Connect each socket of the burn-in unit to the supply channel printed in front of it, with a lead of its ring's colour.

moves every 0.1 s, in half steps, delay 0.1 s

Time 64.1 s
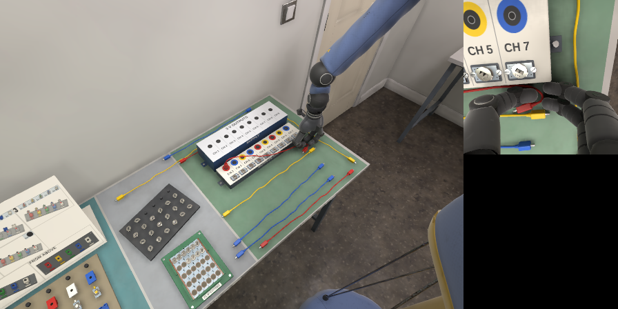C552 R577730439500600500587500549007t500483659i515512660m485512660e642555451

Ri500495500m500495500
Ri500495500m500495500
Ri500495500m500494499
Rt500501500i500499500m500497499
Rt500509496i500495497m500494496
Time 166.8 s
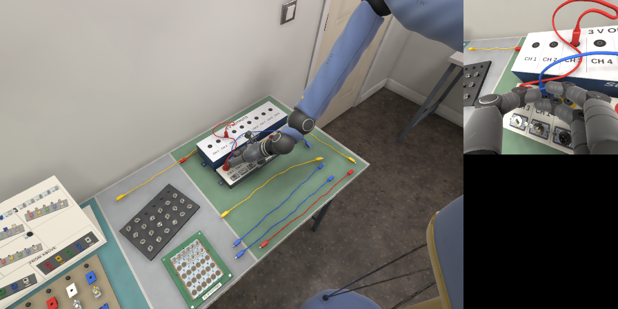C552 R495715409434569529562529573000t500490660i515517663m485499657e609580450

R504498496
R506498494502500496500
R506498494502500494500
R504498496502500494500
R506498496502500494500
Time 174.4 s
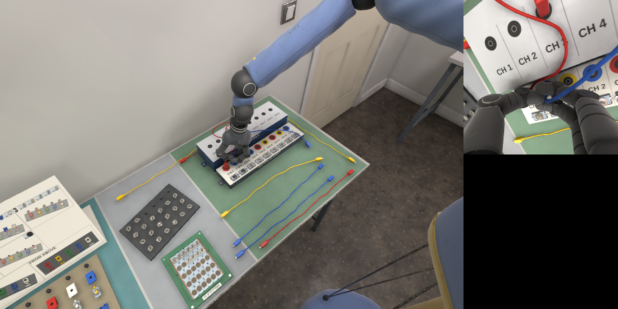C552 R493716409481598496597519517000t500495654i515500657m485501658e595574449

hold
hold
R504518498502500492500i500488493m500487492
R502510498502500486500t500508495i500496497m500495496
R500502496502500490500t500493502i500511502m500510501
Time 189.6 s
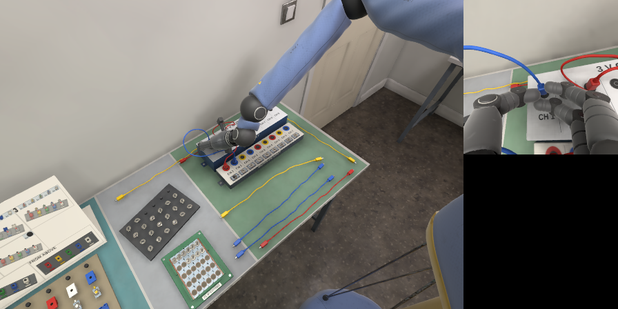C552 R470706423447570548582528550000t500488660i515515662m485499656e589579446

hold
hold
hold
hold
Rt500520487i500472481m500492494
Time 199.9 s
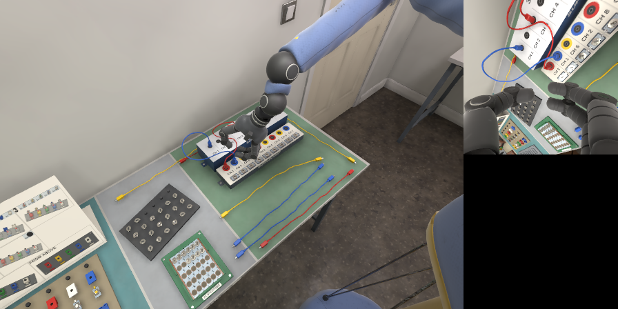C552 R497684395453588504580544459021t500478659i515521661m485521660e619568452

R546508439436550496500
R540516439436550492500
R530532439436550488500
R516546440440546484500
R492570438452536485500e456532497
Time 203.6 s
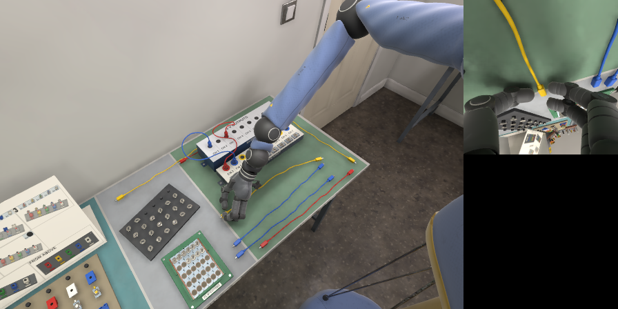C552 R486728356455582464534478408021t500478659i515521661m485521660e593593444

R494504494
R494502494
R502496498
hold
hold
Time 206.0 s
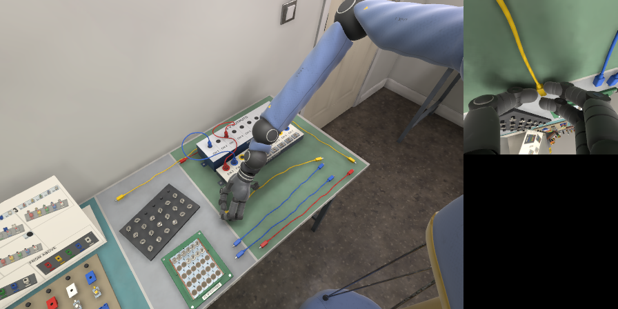C552 R485728355455582464533478408004t500484658i515513660m485507660e592594444

Rt500519487m500490493
Rt500520487i500477487m500492496
hold
hold
Rt500520486i500475486m500493496
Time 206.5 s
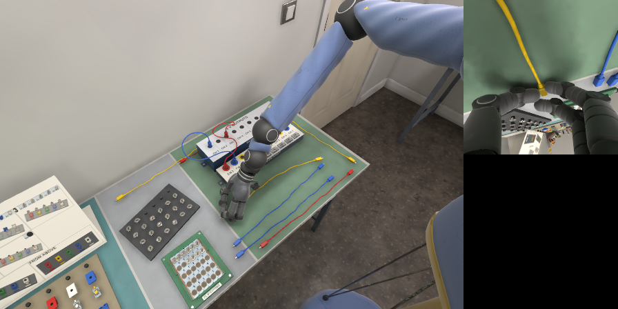C552 R485728355455582464534478408000t500488659i515515662m485500655e592594444

R500494496
R494472494
R484446490t500521485i500474485m500492495
R463424483
R447412478502498500500
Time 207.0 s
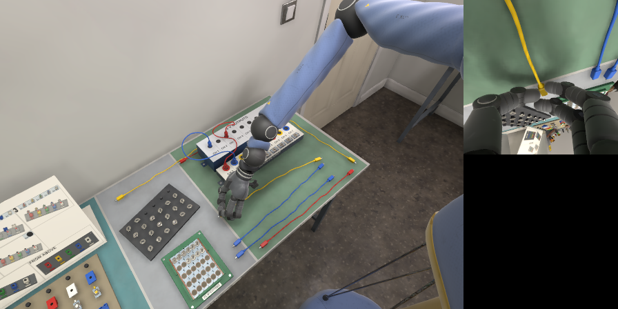C552 R483722354454581464533479408000t500488659i515515662m485499656e592592445

R442400486512490506500e468462501
R450400499522480513500e476456503
R477420519539466521500e498460508
R507444532553452526500e518466511
R527462541561448528500e534474513
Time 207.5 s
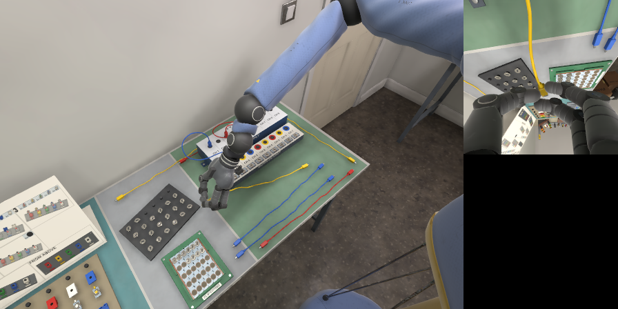C552 R470698354451583472548498413000t500488660i515515662m485499656e587582445

R537472547563448526500e544476515
R547480551563448520500
R556484554562450516500
R562492556560454512500t500521485i500473483m500492494
R566496556558456510500
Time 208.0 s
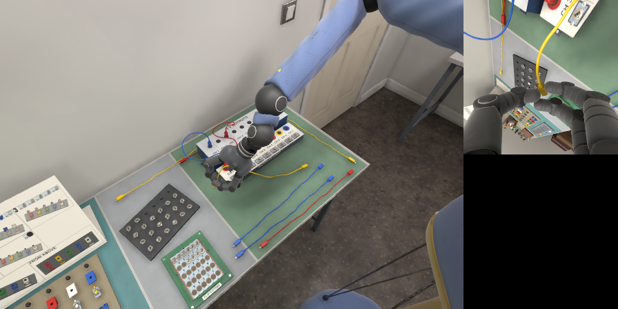C552 R481691369442581494576552461000t500488660i515515662m485499656e600575449

R566500554554458506500
R565502550552464502500
R561504550550466503500
R559508548548468501500
R559510548546470499500
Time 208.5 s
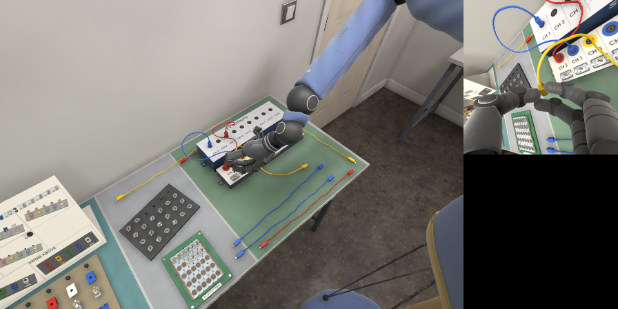C552 R498692384437577512577560521000t500488660i515515662m485499656e619573452

R559512546544472497500
R559516546544472497500
R559524550544472495500
R558534556544474495500
R539544551530482497500e502510498
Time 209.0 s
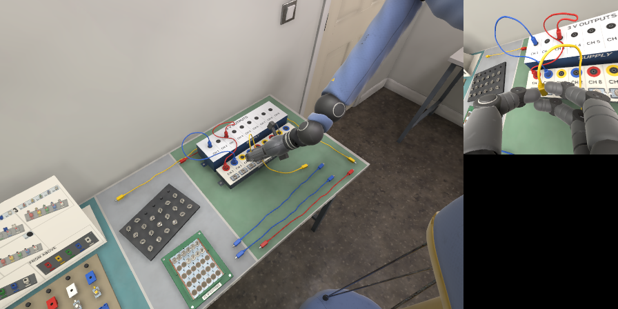C552 R514697399435572525567539563000t500488660i515515662m485499656e633571452

R515552540514494500500
R495548522
R490538510
R494518502500500500500
R500502498
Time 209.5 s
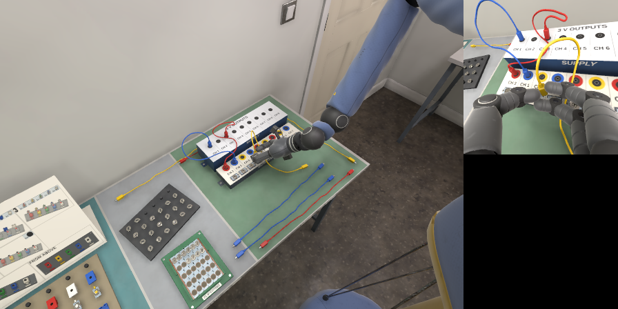C552 R518710409434569530563528573000t500488660i515515662m485499656e630575451

R502496496
hold
hold
R484496504
R466496513
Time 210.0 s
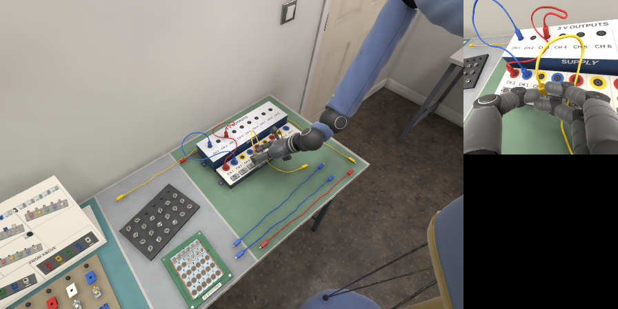C552 R518711409434569530563528573000t500488660i515515662m485499656e629576451

R457498519t500520486i500472482
R455502521
R460506517498500500500
R468510515e476502501
R480514509
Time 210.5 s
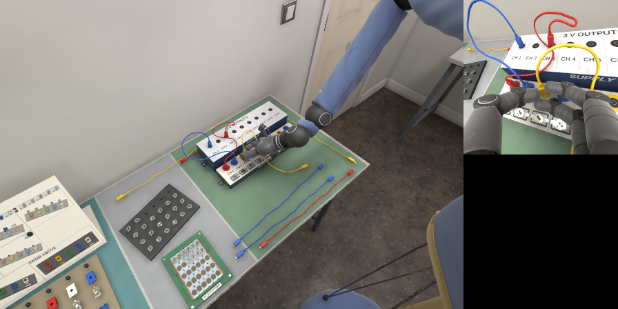C552 R507712415434569530563529572000t500488660i515515662m485499656e625577451

R488514502
R498508498
hold
hold
hold
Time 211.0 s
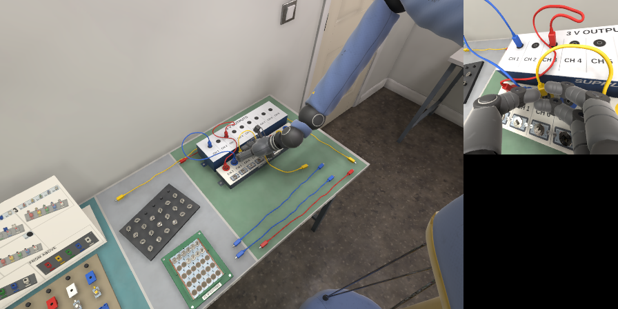C552 R503715416434569529563529572000t500488660i515515662m485499656e621578451

hold
R502500498
hold
R502500498
hold
R504500498
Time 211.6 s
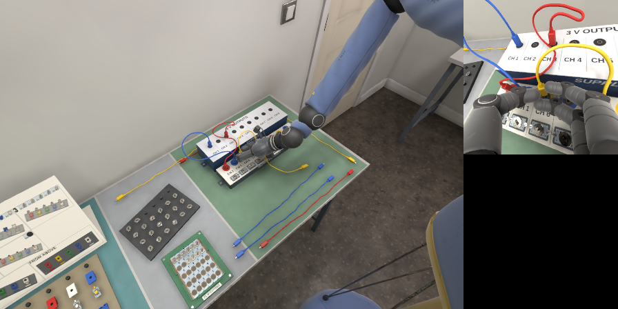C552 R503716416434569529563529572000t500488660i515515662m485499656e620578451

hold
R504500496
R504498496
R506498496
R504498496500500498500
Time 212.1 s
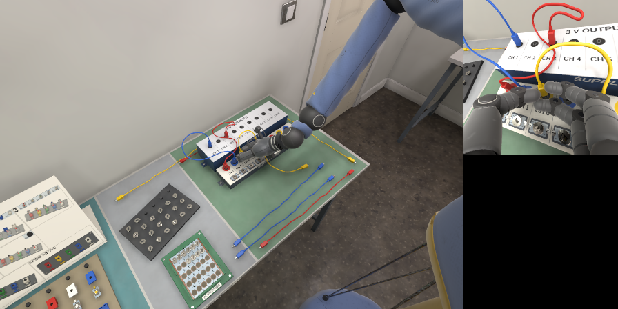C552 R504716416434569530563529572000t500488660i515515662m485499656e621578451

R506498496502500496500
R506498494502500496500
R506498494502500494500
R506498494502500494500
R506498494502500494500
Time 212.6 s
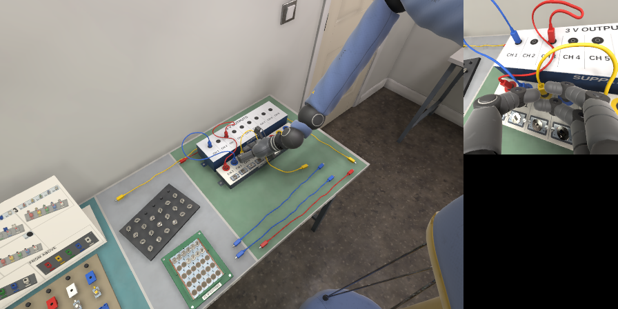C552 R505716415437571531564526573000t500488660i515515662m485499656e620578451

R506498496
R504496498500500498500
hold
hold
R502500496
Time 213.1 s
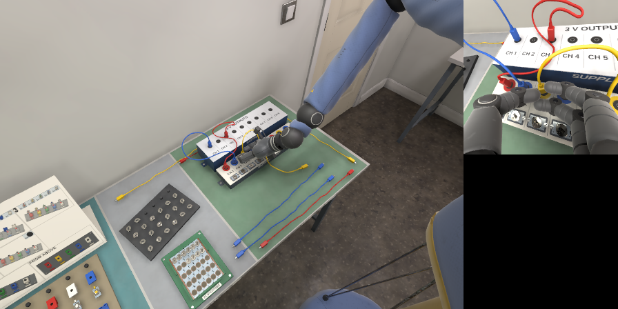C552 R506716415438572531564524573000t500488660i515515662m485499656e620578451

R502502496
R502504498
R502506498
hold
hold
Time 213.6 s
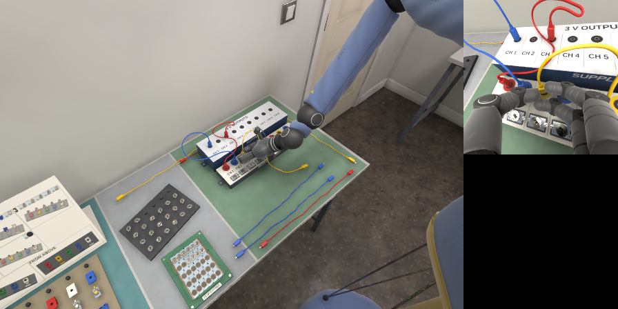C552 R506717415438572531564524573000t500488660i515515662m485499656e620578451

hold
R500504498t500520487i500472481
R500508498
R502510498
R500510496
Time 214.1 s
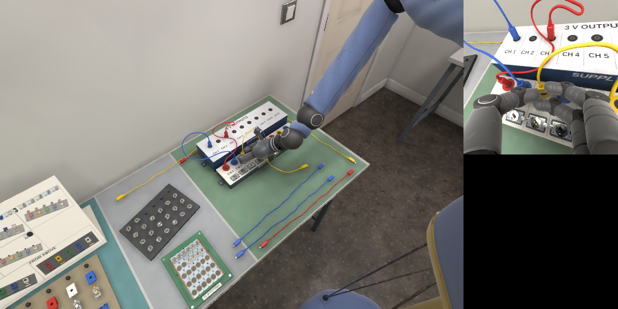C552 R506717415438572531564524573000t500487660i515514661m485499656e620578451

R498506496496500492500
R500502496494500486500
R500500498492500484500
R502500498492500484500
R500498500496500488500t500523483i500476485
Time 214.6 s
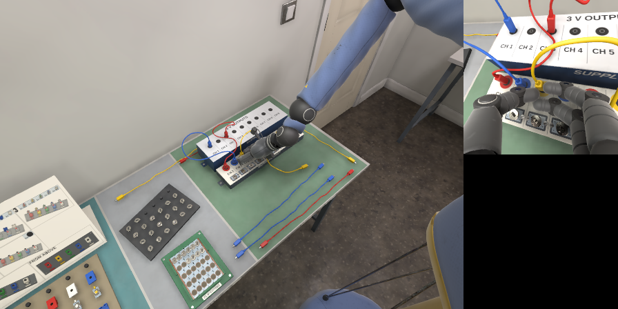C552 R506719415445579527566521572000t500486662i515512659m485498656e619577451

hold
Rt500524482i500478488
hold
R502496498
hold
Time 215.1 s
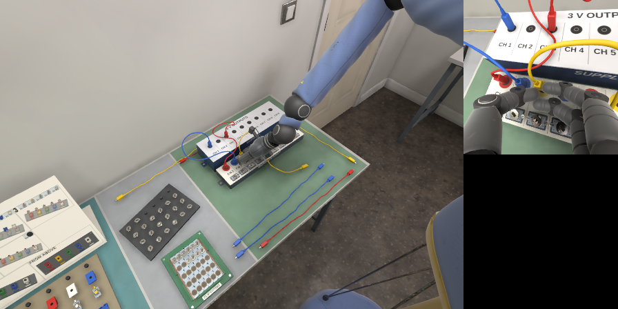C552 R506719415448581526567520572000t500486663i515511659m485497656e618576451

hold
hold
Rt500524480i500478489
hold
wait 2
Rt500523482i500481491
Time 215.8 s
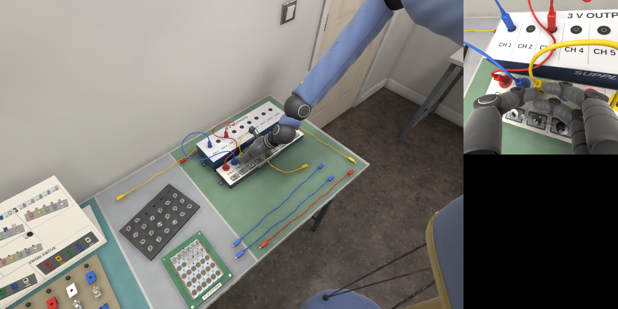C552 R506719415448581526567520571000t500486663i515512659m485497656e618576451

Rt500512492i500490496m500497498
R502498500t500499500i500499500m500501500
Rt500498500i500501500m500502500
Rt500497499i500503500m500503499
R502498498t500496500i500505500m500504500
Rt500492499i500511501m500515502
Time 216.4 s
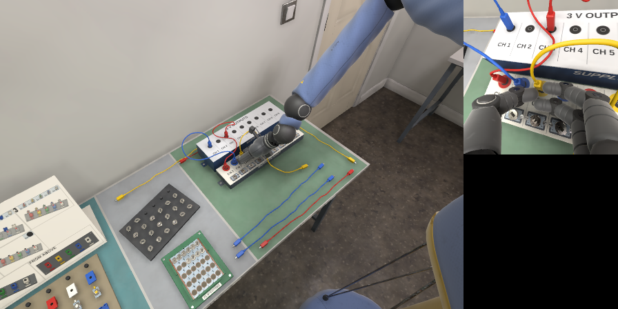C552 R506719415448582526567520571000t500484662i515513659m485500656e618576451

Rt500495498i500507501m500516503
Rt500498497i500503501m500514503
Ri500499500m500510502
Rt500501498i500498500m500508502
Rt500501499
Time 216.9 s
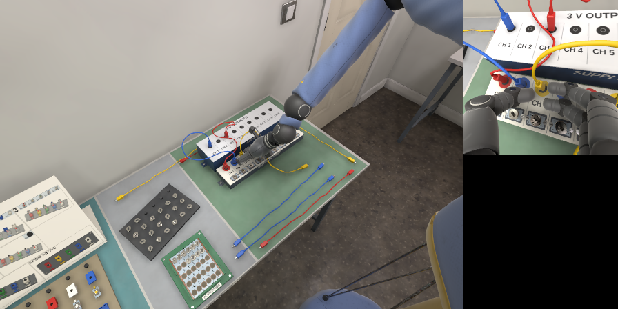C552 R506719415448582526567519571016t500479659i515519660m485515658e618576451

Rm500506503
R500496500494506496500m500506503
R498490500482518491500
R494486502476526487500m500505503
R494484502473526483500m500500501
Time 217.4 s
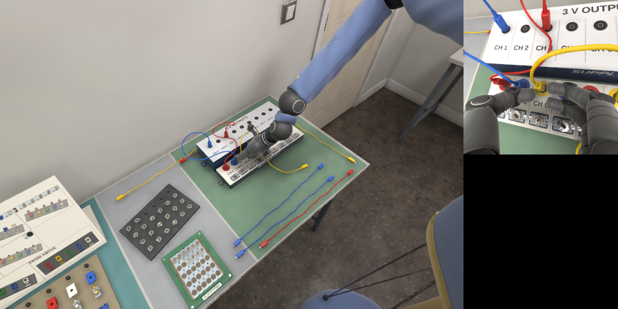C552 R506718415454586523574523563018t500480659i515518660m485522661e617575451

R496482502473526483500m500497499
R496482504475528483500
R494480504473528483500m500497499
R494482506473528483500
R492482506473528483500
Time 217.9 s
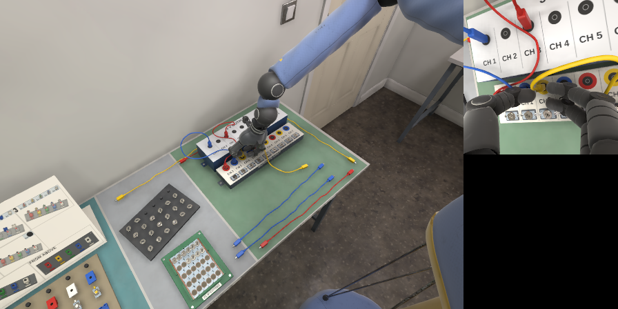C552 R505715416472596509590523537016t500480658i515518660m485519660e612573451

R492482506473528481500
R492486504480522487500
hold
hold
hold
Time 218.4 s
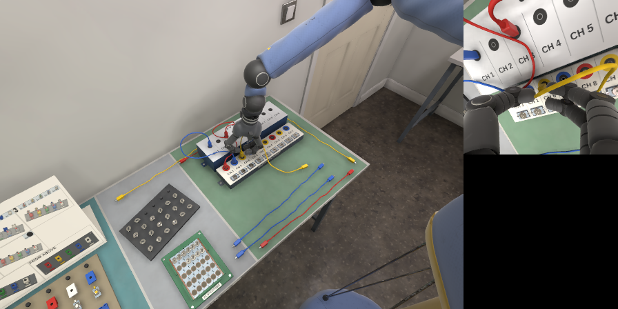C552 R504712417483598497597518518016t500480658i515518660m485519660e608572451

hold
hold
R498496498500500498500t500504500i500495500m500495500
R494496498
Rt500504500m500495500
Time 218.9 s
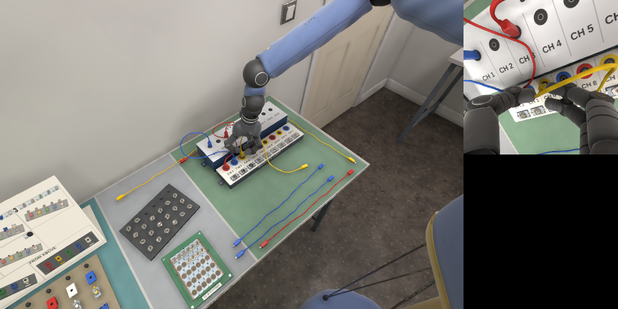C552 R503712417483599497597517518012t500482658i515516660m485517660e607572451

R498498496t500503500i500495500m500495499
Rt500503500i500495500m500495499
R502498498t500503500m500495500
Rt500504500i500495500m500495500
Rt500504500i500495500m500496500
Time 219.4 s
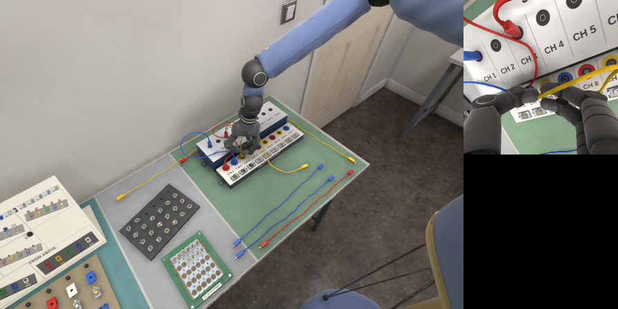C552 R503712417483599497597517518001t500487659i515510660m485509660e606573451

R502500496t500504500i500495500m500495500
Rt500504500i500495500m500495500
Rt500504500
R500500498t500504500
R500504498t500505500
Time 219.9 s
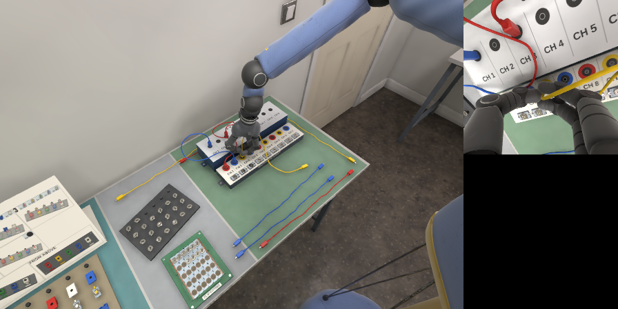C552 R503713417483599497597517518000t500491659i515504660m485504661e606573451

R502508498t500504497i500496498m500496498
R504512498t500511492i500490494m500489494
R506518498t500517487i500484490m500483489
R506522498t500518487i500484489m500483488
R506526498t500517489e488504498
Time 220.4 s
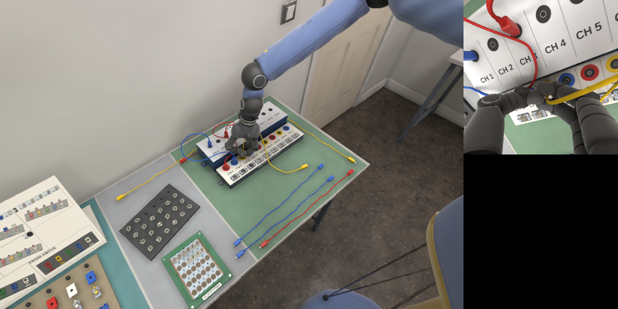C552 R502715417483599497597517518000t500495655i515501658m485502659e605574450

R506528498t500516491i500486491m500485491e486510496
R506528498e494510498
hold
R510522500
R510522500500502500500
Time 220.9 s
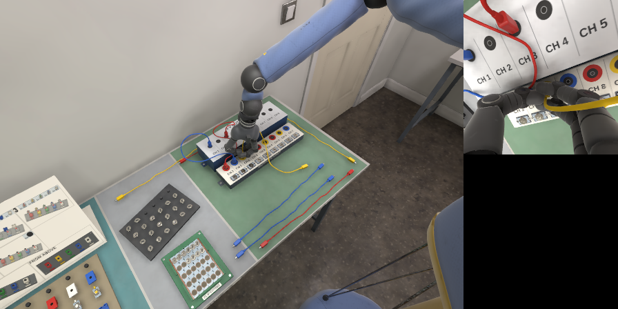C552 R502716416483599497597517518000t500495654i515500657m485501658e603574450

hold
hold
R508514498t500515492i500487493m500486492
R506508498500500500500t500508496i500495496m500494495
R504502498t500494502i500509501m500508500
R502496498t500484505i500519503m500518503
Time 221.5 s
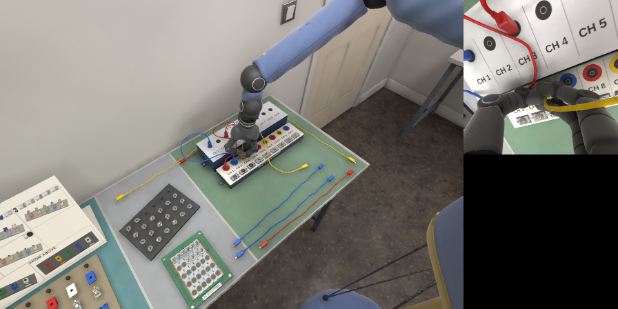C552 R502716416484599497597517517000t500495654i515500657m485501658e603574450

R502492496t500481506i500519503m500516503
R504490496t500482505i500516503m500515503
R508490498t500488502i500511502m500509501
R510486498t500493501i500508502m500504500
R510480500i500501501m500501500
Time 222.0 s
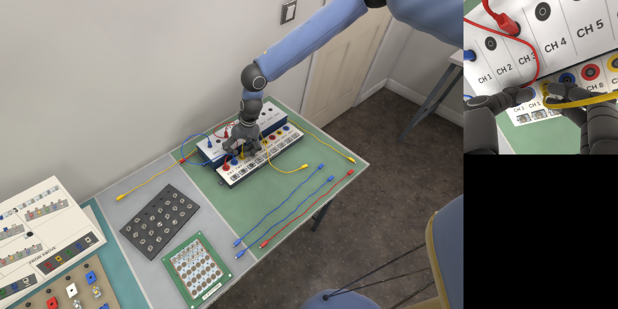C552 R502715416484599497597517517023t500475659i515521660m485520660e604573450

R508482500502498502500t500499500i500499500m500499500
R508490496512488506500t500501500
R510498494522478511500t500504499i500498499
R510500494524474515500t500506499
R510500494527474517500t500506499i500499500
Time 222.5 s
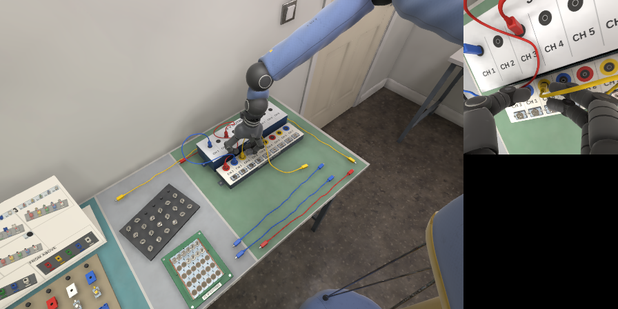C552 R504712416479598504594519527027t500472659i515522660m485521660e608572451

R508500494527474517500t500505499
R510502494527472517500t500504499
R510502494527472517500
R508502492527472517500
R508502492527472517500
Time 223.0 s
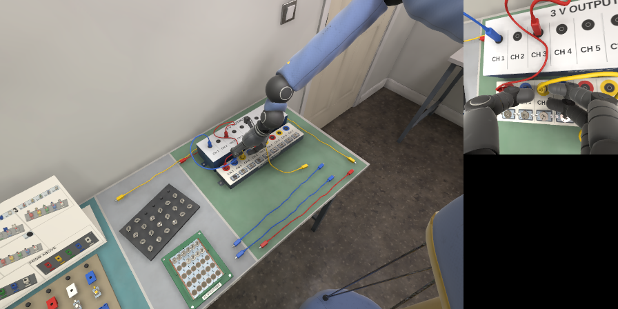C552 R505713416461590520580522555020t500479658i515521660m485521660e616573452

R512498492524474515500
R522476489516484512500
R530456485506494504500t500499500
R533456481506492486500
R539466479509488470500t500498501
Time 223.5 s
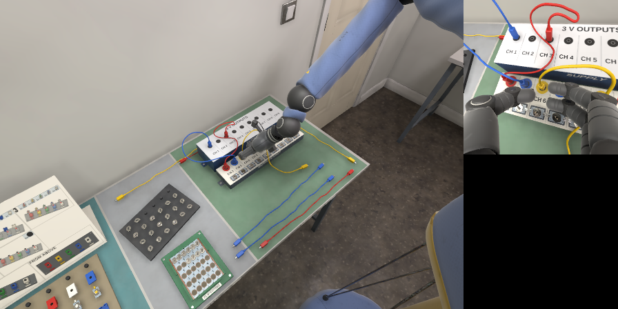C552 R509709414449582527567519572019t500479658i515521660m485521660e625572452

R541476481511484462500e456492499
R540484483511482456500e432494502
R542490485509482452500e414500497
R550494483508478446500
R555496480506474438500
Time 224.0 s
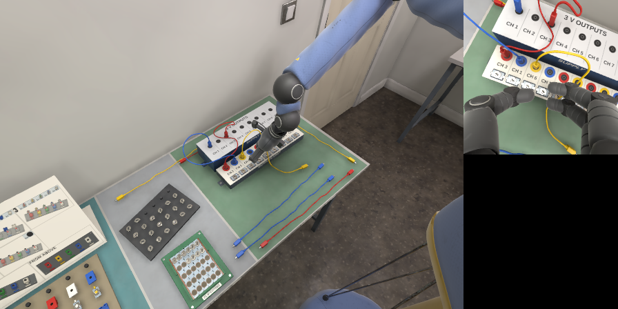C552 R521703409475593527556491582021t500478659i515521660m485521660e614570452

R559498480502472434500
R561502478498472432500e373498474
R563506478494472432500e365480468
R562510482490472432500e365474462
R566522486486474438500e373478456
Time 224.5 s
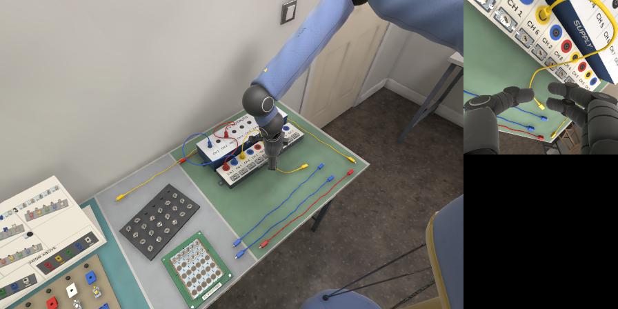C552 R538705404521594526519470593021t500478659i515521660m485521660e584569446

R568538492484480444500e389492455
R564548500487488460500e421504464
R556552506e463516481
R544546507
R534536505500500500500
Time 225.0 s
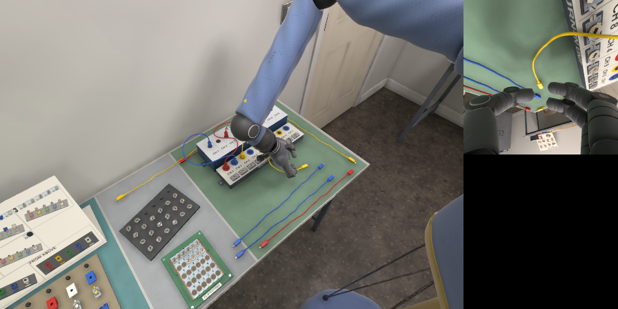C552 R556716403553582522492478597021t500478659i515521660m485521660e561568437

R522522501
hold
hold
hold
hold
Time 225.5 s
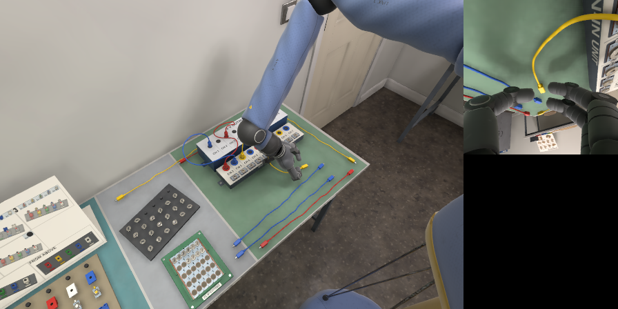C552 R560722404553582523492478597021t500478659i515521660m485521660e561571437

hold
hold
R502498498
R504500500
R508502500
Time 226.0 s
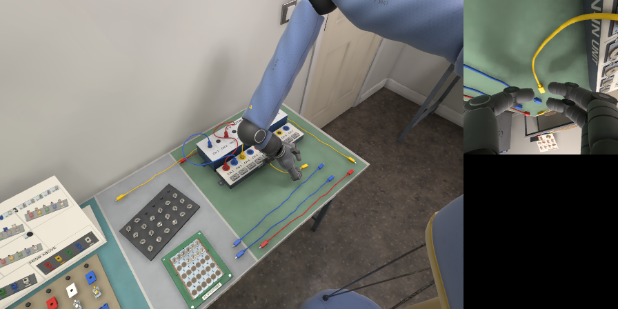C552 R560722404553582522492478597021t500478659i515521660m485521660e561571438

R510504500
R512504500500498500500
R512504502
R510504500
R510502500500500502500
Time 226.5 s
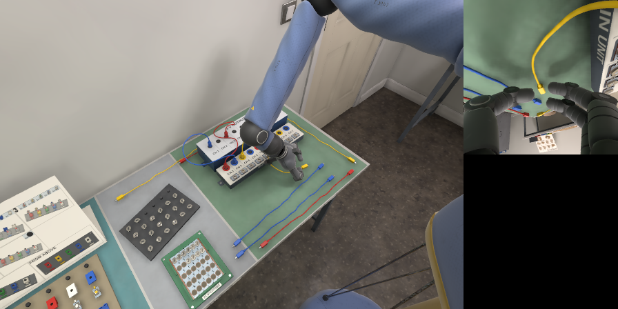C552 R563723404553582523491478597021t500478659i515521660m485521660e563572438

R510502500
R510504502
R508504500500498500500
R508502500
R510502500
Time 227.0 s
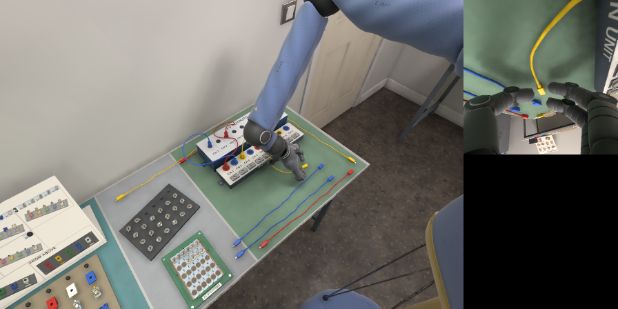C552 R565725405553582523491479597021t500478659i515521660m485521660e564573439

R510504500
R510504500
R510502500
R510502500
R510502500
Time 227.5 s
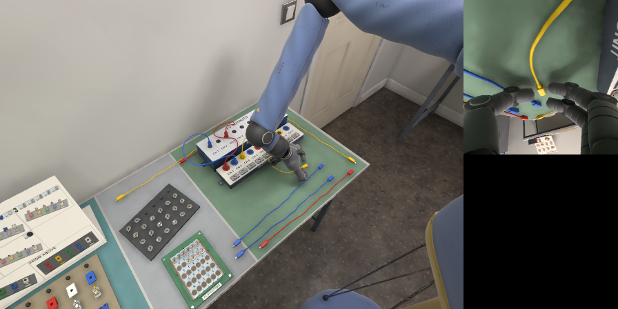C552 R567727406553582523491479597021t500478659i515521660m485521660e565574439

R510502500
R510502500
R508504502
R508504502
R510502500
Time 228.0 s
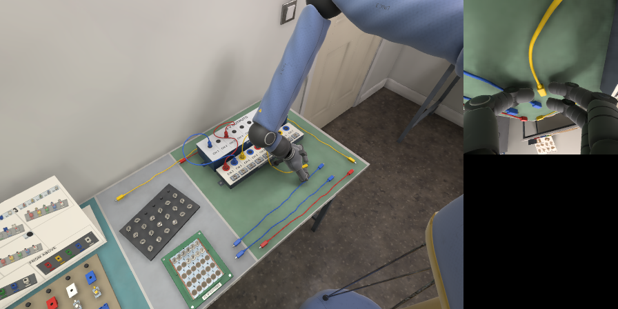C552 R569728406553582523490479597021t500478659i515521660m485521660e566575439

R510502500
R500496498
hold
hold
R502498498
